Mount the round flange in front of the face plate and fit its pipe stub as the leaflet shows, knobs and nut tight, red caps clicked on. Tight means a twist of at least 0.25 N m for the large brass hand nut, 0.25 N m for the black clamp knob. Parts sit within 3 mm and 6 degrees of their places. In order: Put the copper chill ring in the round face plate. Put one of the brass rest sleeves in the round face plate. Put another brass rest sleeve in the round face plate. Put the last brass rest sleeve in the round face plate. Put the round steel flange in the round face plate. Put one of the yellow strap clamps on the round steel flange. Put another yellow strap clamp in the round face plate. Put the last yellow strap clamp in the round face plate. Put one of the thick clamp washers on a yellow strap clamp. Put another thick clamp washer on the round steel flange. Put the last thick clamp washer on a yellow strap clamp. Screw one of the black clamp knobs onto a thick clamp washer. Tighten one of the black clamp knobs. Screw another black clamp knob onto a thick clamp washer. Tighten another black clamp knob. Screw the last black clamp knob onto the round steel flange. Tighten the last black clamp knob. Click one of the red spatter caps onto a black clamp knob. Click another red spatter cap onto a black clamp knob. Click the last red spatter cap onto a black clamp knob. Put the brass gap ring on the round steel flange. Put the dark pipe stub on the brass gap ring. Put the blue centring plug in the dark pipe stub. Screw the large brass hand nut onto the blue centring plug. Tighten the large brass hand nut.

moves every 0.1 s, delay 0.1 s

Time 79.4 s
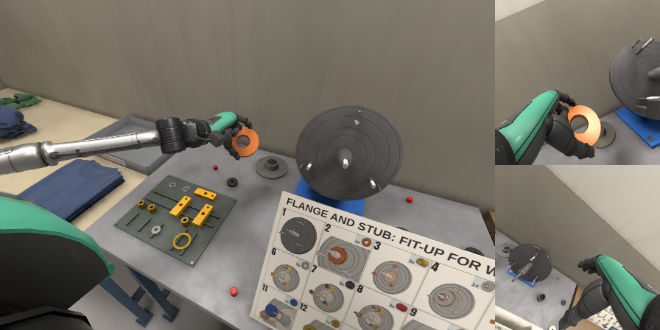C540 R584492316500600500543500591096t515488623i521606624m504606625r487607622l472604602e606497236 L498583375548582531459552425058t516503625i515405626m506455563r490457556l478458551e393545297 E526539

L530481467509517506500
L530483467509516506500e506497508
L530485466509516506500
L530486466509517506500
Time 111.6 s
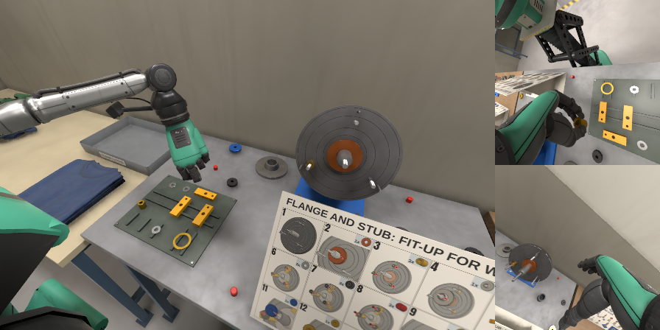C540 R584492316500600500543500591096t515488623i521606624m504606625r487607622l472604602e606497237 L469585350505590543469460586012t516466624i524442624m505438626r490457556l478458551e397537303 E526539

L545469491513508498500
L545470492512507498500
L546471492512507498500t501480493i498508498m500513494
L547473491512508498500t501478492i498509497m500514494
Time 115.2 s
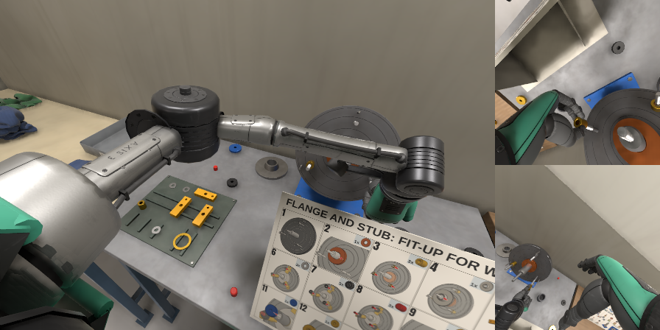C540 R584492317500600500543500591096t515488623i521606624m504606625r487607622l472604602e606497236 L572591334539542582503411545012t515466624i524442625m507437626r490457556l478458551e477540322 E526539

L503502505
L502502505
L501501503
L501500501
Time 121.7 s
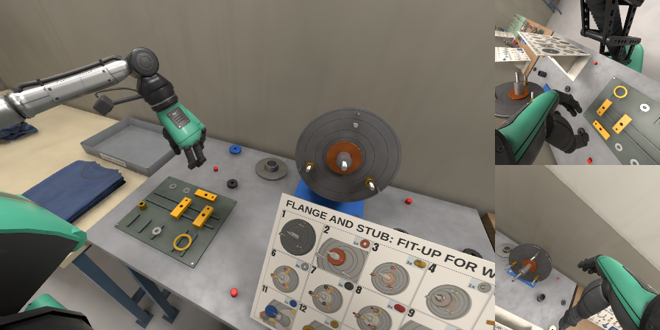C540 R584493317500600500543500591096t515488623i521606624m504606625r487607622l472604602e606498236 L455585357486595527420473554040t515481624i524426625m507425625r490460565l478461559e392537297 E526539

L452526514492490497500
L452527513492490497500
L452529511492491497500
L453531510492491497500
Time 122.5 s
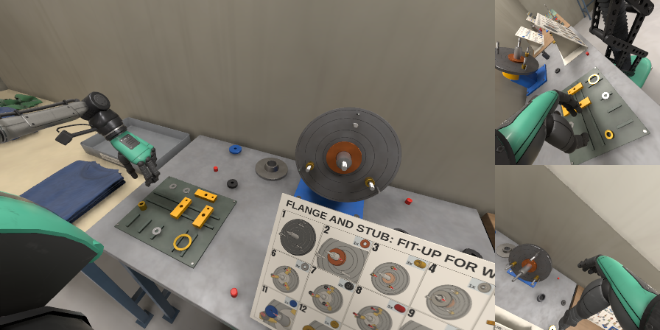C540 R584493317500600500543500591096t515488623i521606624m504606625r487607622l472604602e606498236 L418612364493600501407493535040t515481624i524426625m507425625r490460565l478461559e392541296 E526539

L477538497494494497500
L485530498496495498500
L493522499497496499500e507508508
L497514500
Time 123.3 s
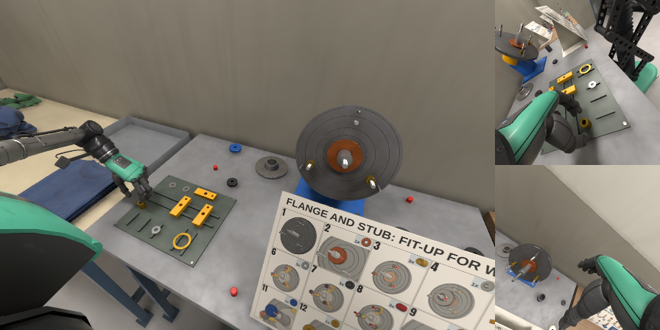C540 R584492316500600500542500591096t515488623i521606624m504606625r487607622l472604602e606497237 L410626362498600492404500527040t515481624i524426625m507425625r490460565l478461559e397547301 E526539

hold
L500500500
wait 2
L503504498t500497500i500501500m500503500
L506510497500499499500t500495500i500504500m500505500
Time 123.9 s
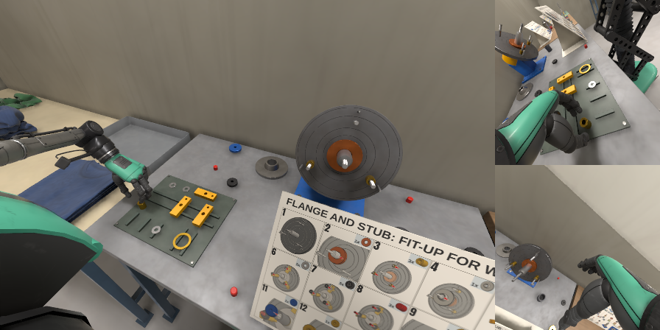C540 R584492316500600500543500591096t515488623i521606624m504606625r487607622l472604602e606497237 L410626362498600492404500527040t515481624i524426625m507426625r490460565l478461559e397547301 E526539

L505515498t500495500
L502516499t500496500i500503500m500505500
L500512500t500496500i500503500m500505500
L500505500t500496500i500503500m500505500
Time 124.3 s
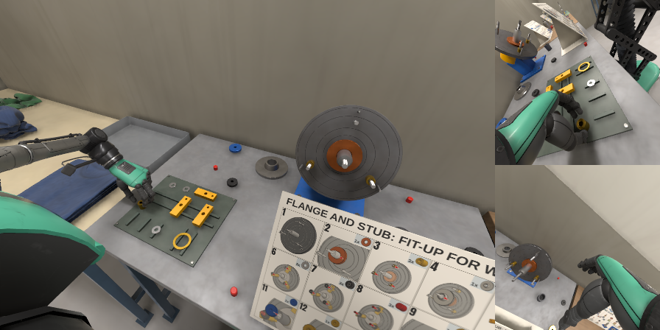C540 R584492316500600500543500591096t515488623i521606624m504606625r487607622l472604602e606497237 L412633361499600492404501527029t515475624i524431625m507432625r490460565l478461559e398549302 E526539

L500501500t500496500i500503501m500505500
Lt500496500i500503501m500505500
Lt499496500i500504500m500505500
Lt499498500i500506500m499500500
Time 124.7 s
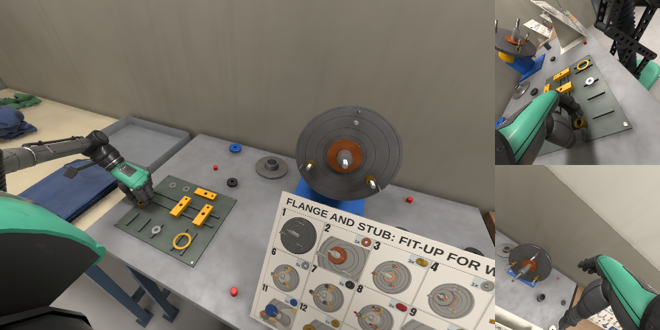C540 R584492316500600500543500591096t515488623i521606624m504606625r487607622l472604602e606497237 L412633362499600492404501527020t516471625i524434626m507438625r490460565l478461559e398550302 E526539

L500500500t500501500i500506500
Li500506500
Lt500498500i500503500m500501500
Lt501489497i499503498m500504498
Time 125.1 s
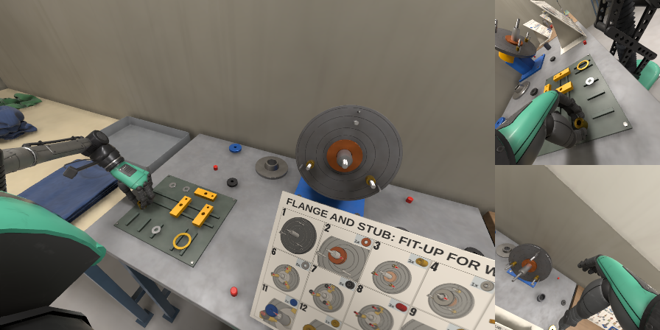C540 R584492316500600500543500591096t515488623i521606624m504606625r487607622l472604602e606497237 L412633362499600492404501527018t515472625i524441626m506437625r490460565l478461559e398550302 E526539

L500499500t501485496i499505498m500506498r500500497l501500497
L502492499502501500500t501485496m500506498
L506483499503502500500t501485495i499507497m500507497r500500497
L520476497505503500500t501483495i498509497m500509496r500500497l501500498
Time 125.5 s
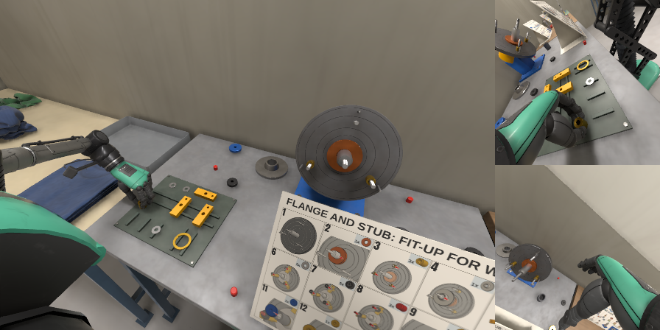C540 R584492316500600500543500591096t515488623i521606624m504606625r487607622l472604602e606497236 L412632361498600493404500527014t515468624i524440626m506438625r490460563l479461557e398549301 E526539

L536473495507503500500m500510496l500500498
L546471494507503500500t501483494r500500497l500500498
L549471494505503500500t502480493i498510497m499511496r500500497l500500498
L550472494504502500500t502478492i498510496m499511495l500499498
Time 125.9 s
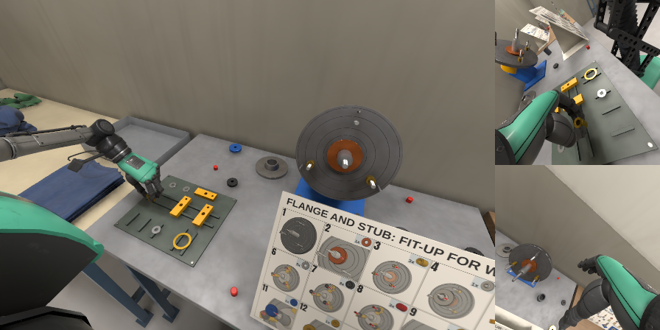C540 R584492316500600500543500591096t515488623i521606624m504606625r487607622l472604602e606497237 L428620360498600503405497532013t515468624i524441625m506438625r491460559l479461554e391540295 E526539

L550473494504502500500m499512495r500499498l500499498
L551473495504502500500i498511496l500499498
L551473495505502500500t502478491m500512494r499499499
L551473494506503500500t502477491r499499499l500499499
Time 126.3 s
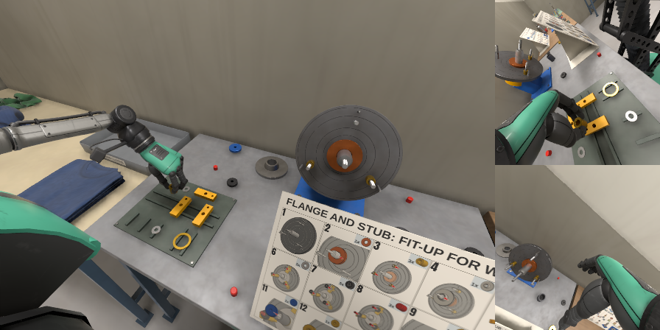C540 R584492316500600500543500591096t515488623i521606624m504606625r487607622l472604602e606497237 L449609358497600509406494534013t515467624i524442625m505438625r491460557l478459552e391539295 E526539

L551473494507504499500r499498499
L550474494508505499500i498511495
L551475495510506499500
L551475495511506499500e513501516
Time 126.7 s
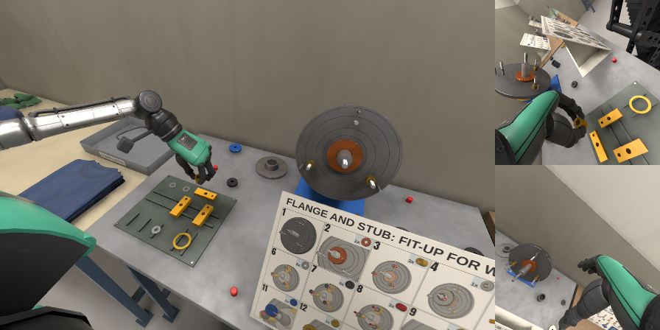C540 R584492316500600500543500591096t515488623i521606624m504606625r487607622l472604602e606497237 L470598356498598520408490539012t515467624i524442625m506438625r490458556l478459551e394541300 E526539

L551475495511506498500
L551475495512507498500
L551476494513508498500
L551476494514508498500
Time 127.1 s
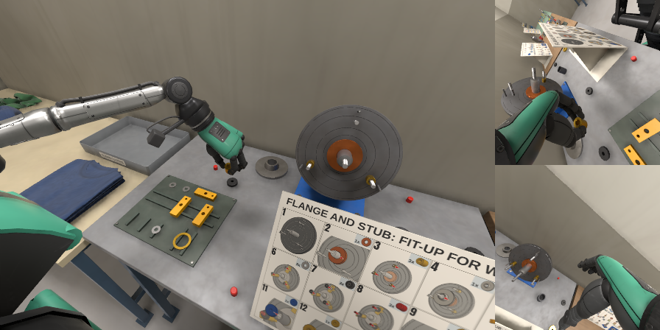C540 R584492316500600500543500591096t515488623i521606624m504606625r487607622l472604602e606497237 L492587355503593537412484546012t515467624i524442625m506438625r490458556l478459551e402541308 E526539

L551477495515508498500
L551478495515509498500
L552477495516509498500e532498521
L552477495516509498500e535496520
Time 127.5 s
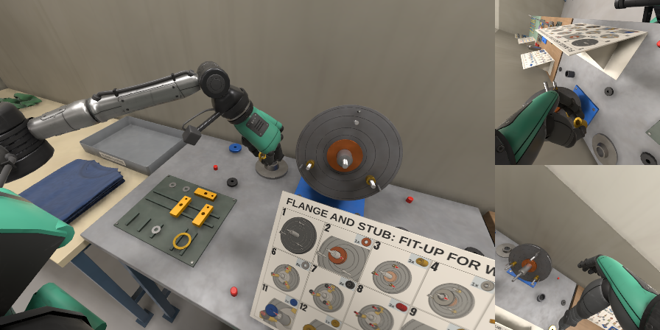C540 R584492316500600500543500590096t515488623i521606624m504606625r487607622l472604602e606497237 L514578353510583554418476552012t515467624i524442625m506438625r490458556l478459551e415542317 E526539

L551478495516509498500e536496518
L551478496516509497500e538495516
L550479496516509497500
L550478497516509498500
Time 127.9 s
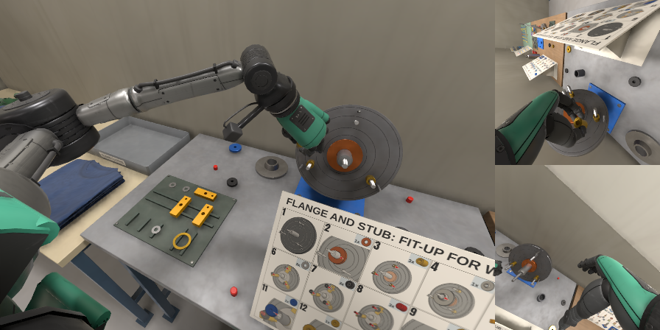C540 R584492316500600500543500590096t515488623i521606624m504606625r487607622l472604602e606497237 L536567352520568570424466555012t515467624i524442625m506438625r490458556l478459551e431540324 E526539

L548479497515509498500
L541483498513508498500
L532488499510506498500
L520494502506504499500
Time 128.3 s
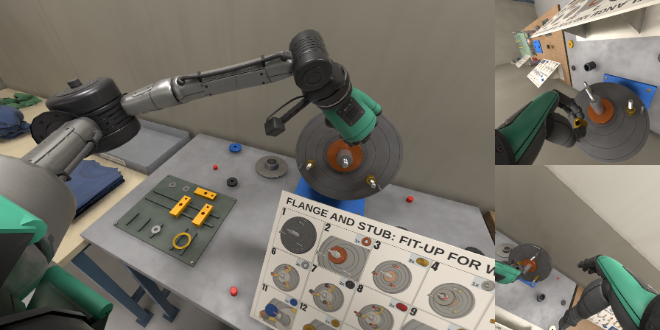C540 R584492316500600500543500590096t515488623i521606624m504606625r487607622l472604602e605497237 L555559351530553579430456556012t515467624i524442625m506438625r490458556l478459551e445538327 E526539

L511498504503502499500
L504500504
L501500502t501477491i498510497m500513494r500499500
L500500501501500500500
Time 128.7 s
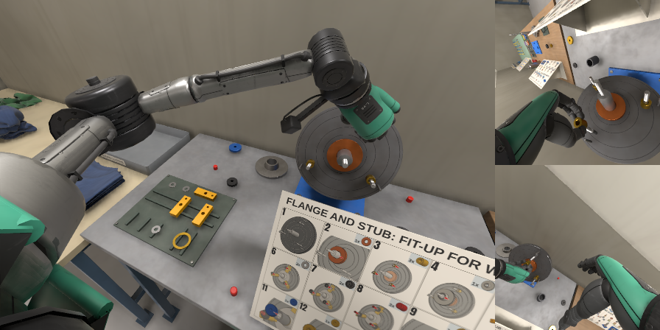C540 R584492316500600500543500591096t515488623i521606624m504606625r487607622l472604602e606497237 L560558353533549581431455556012t515467624i524442625m506438625r490458556l478459551e448538327 E526539

hold
hold
hold
hold
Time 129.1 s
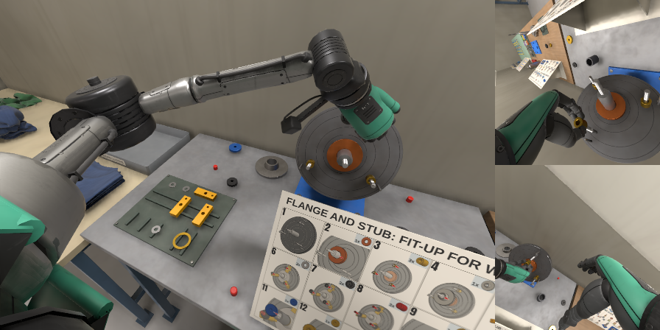C540 R584492316500600500543500591096t515488623i521606624m504606625r487607622l472604602e605497237 L560558353533549581431454556013t515467624i524442625m506438625r490457556l478459551e448538327 E526539

L500500502500501499500
L500501504501502499500
L500502504501502499500
L501502504501501499500
L501502504501501499500
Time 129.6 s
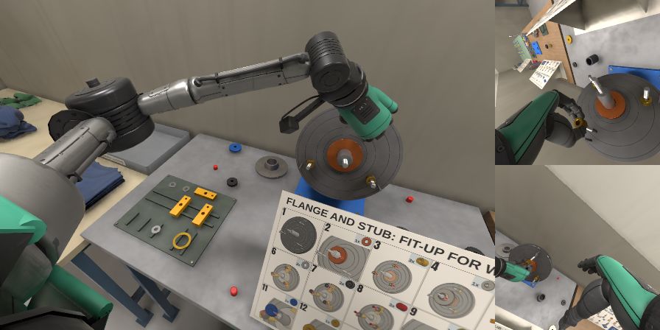C540 R584492316500600500543500591096t515488623i521606624m504606625r487607622l472604602e606497237 L560559354535547581431455557012t515467624i524442625m506438625r490457556l478459551e447539327 E526539

L502502504
L502502504
L503502504
L502501503
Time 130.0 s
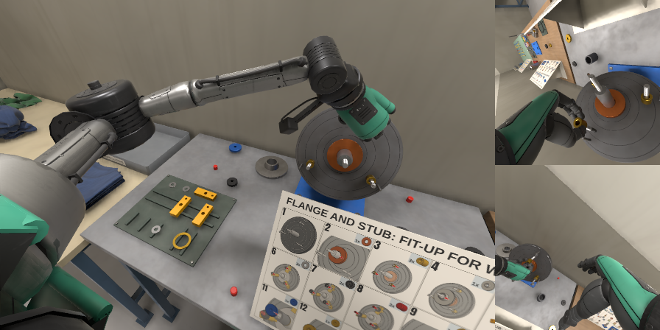C540 R584492316500600500543500591096t515488623i521606624m504606625r487607622l472604602e606497237 L561560356536547581431455557012t515467624i524442625m506438625r490457556l478459551e448539327 E526539

L501500502
hold
hold
hold
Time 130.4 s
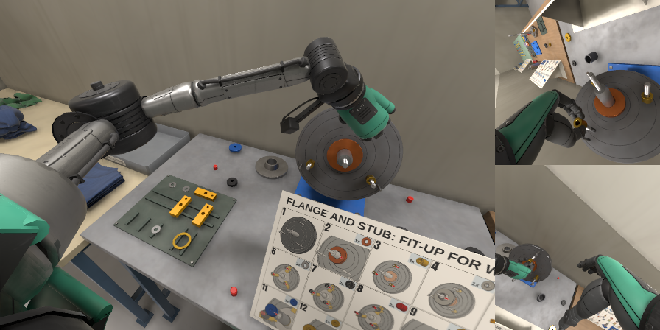C540 R584492316500600500543500591096t515488623i521606624m504606625r487607622l472604602e606497237 L562560357536547581431455557012t515467624i524442625m506438625r490457556l478459551e448540327 E526539

L502503506
L505506512
L509509518
L511511521
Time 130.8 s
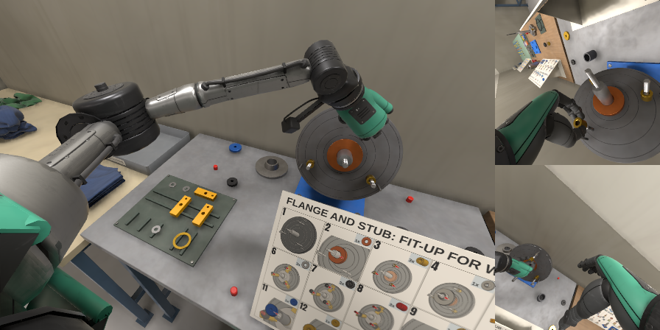C540 R584492316500600500543500591096t515488623i521606624m504606625r487607622l472604602e606497237 L564562362536547581431455557012t516467624i524442625m506438625r490457556l478459551e450541327 E526539

L510511521
L509509517e509501499
L506506513e509498500
L505503510
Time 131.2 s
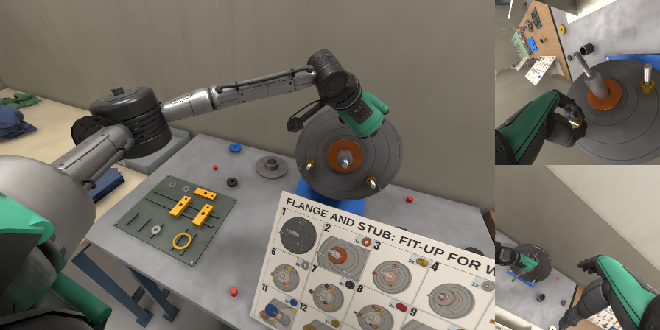C540 R584492316500600500543500591096t515488623i521606624m504606625r487607622l472604602e606497236 L567567369536547581431455557012t516467624i524442625m506438625r490457556l478459551e455541326 E526539

L503503507
L502502505
hold
hold
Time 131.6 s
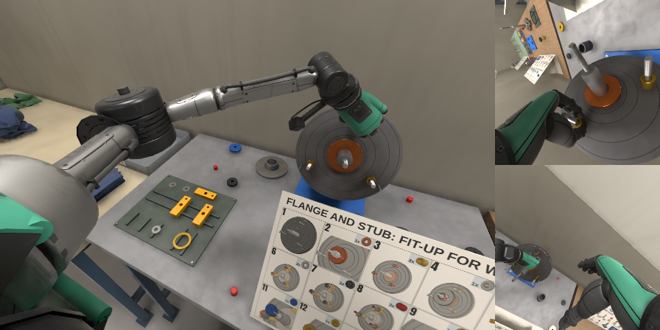C540 R584492316500600500543500591096t515488623i521606624m504606625r487607622l472604602e606497237 L568567371536547581431455557012t516467624i524442625m506438625r490457556l478459551e456542327 E526539

L501501502
hold
Lt500483494i499507497m499511495
Lt500494498i500502499m500504498
Lt500501500i500499500m500499500
Lt500501500i500498500
Lt500501500i499498500m500498500
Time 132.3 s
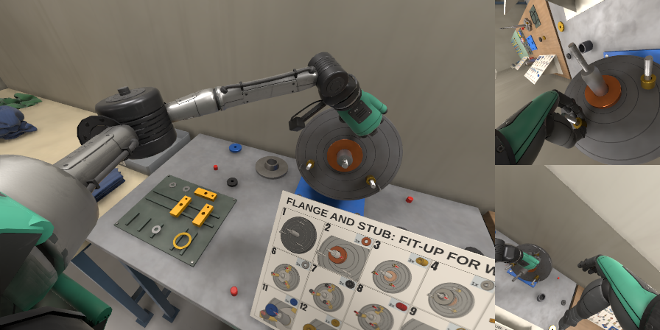C540 R584492316500600500543500591096t515488623i521606624m504606625r487607622l472604602e606497237 L568567372536547581431455557015t516469624i524441625m506437625r490457556l478459551e456542327 E526539

Lt500502500i500498500m500498500
Lt500505500i500493500m500494500r500501501l500501501
Lt500511500i500485500m500489500r500500503l501502503
Lt500514500i500481500m500485500r500500504l501502505
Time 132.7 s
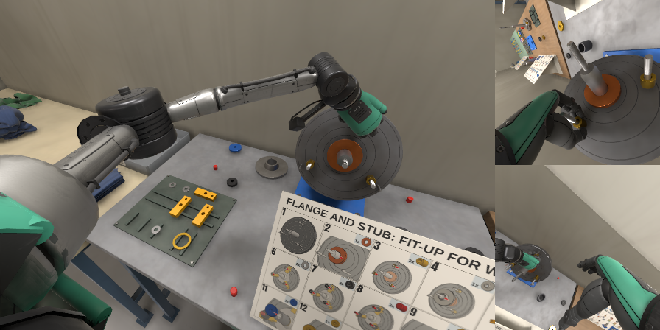C540 R584492316500600500543500591096t515488623i521606624m504606625r487607622l472604602e606497236 L568568372536547581431455557025t516473624i524435625m506432625r490458557l478459552e456542326 E526539

Lt499513500i500485500m500487500r500501503
Lm500493500r500503504
Lt500504500r500502504l500500502
Lr500501504
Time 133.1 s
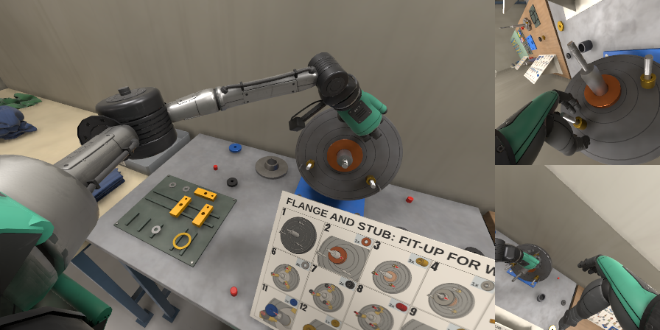C540 R584492316500600500543500591096t515488623i521606624m504606625r487607622l472604602e606497237 L568568372536547581431455557055t515487624i524418625m506418625r490460562l479461556e456542326 E526539

Ll500500502
L499498497r500500502
L494493486l501500502
L487486474500499500500
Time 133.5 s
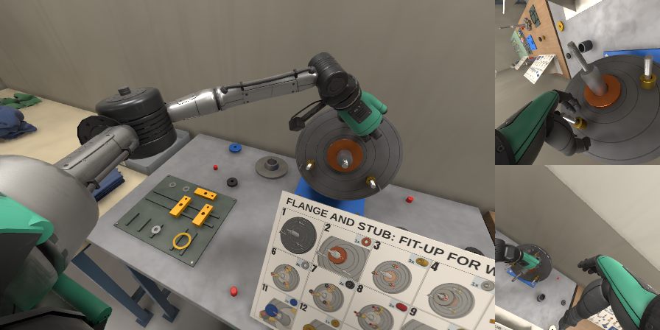C540 R584492316500600500543500591096t515488623i521606624m504606625r487607622l472604602e606497236 L568567371536547581431455557056t515488624i524418625m506418625r490460566l478461559e455541326 E526539

L482482466498497499500
L481480467496494498500
L479482477493490497500
L475484490491486497500
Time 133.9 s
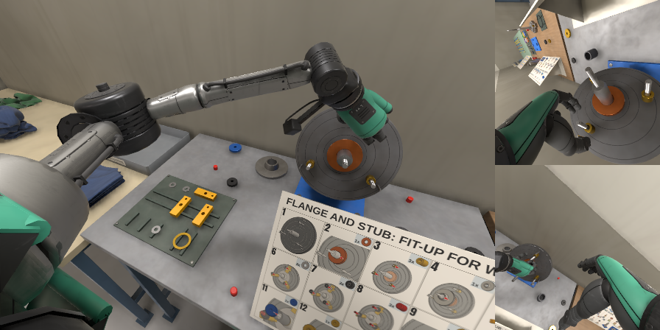C540 R584492316500600500543500591096t515488623i521606624m504606625r487607622l472604602e606497237 L562561359534548581428457555056t515488624i524418625m506418625r490460566l479461560e449540327 E526539

L469484502489484497500
L463484509489483496500
L457484513489484496500
L454486514489484496500e468493493
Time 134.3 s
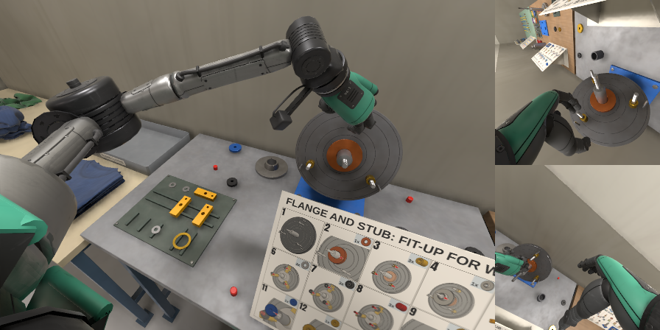C540 R584492316499600500543500591096t515488623i521606624m504606625r487607622l472604602e605497236 L546554359517559579414470542056t515488624i524418625m506418625r490460566l479461560e437538325 E526539

L454487513490484496500
L454488511490483496500
L454492509490483496500
L453492509491483496500
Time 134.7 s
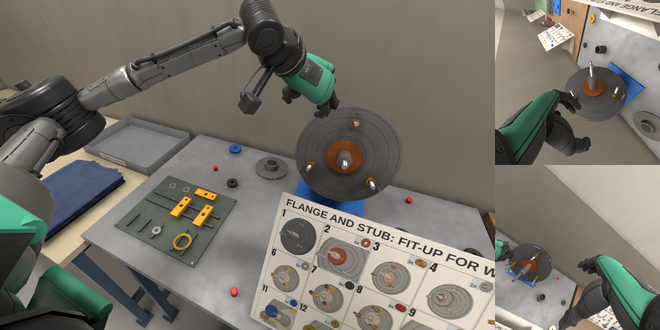C540 R584493317500600500543500591096t515488623i521606624m504606625r487607622l472604602e606498237 L526550364504570571405481524056t515488624i524418625m506418625r490460566l479461560e423537321 E526539

L452493509491483496500
L452493508491483496500
L453492506492484496500
L455492505493485496500
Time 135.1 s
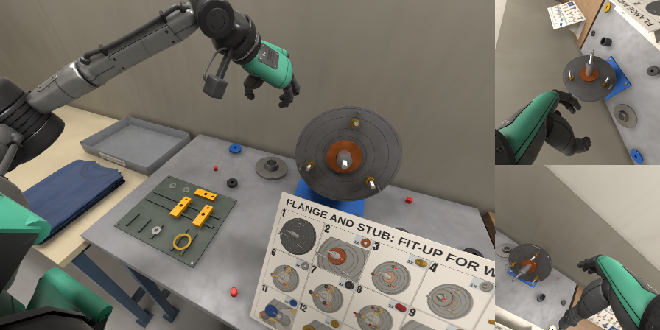C540 R584493317500600500543500591096t515488623i521606624m504606625r487607622l472604602e606497236 L506547367493579562401489502056t515488624i524418625m506418625r490460566l479461560e410536314 E526539

L463493503494489497500
L473494501496493498500
L486496500
hold
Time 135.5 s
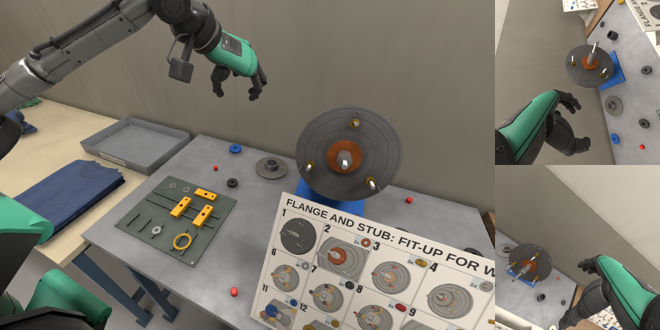C540 R584492317500600500543500591096t515488623i521606624m504606625r487607622l472604602e606497237 L492545367489583555401494489056t515488624i524418625m506418625r490460566l479461560e403535309 E526539

hold
hold
hold
B500500499
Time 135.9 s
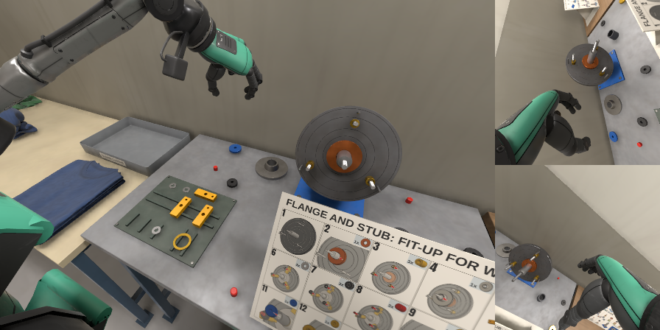C540 R584493317500600500543500590096t515488623i521606624m504606625r487607622l472604602e606497236 L491545367488583554401493489056t515488624i524418625m506418625r490460566l479461560e403535309 E526539

B499501494
B498502483
B497503471
B495504459
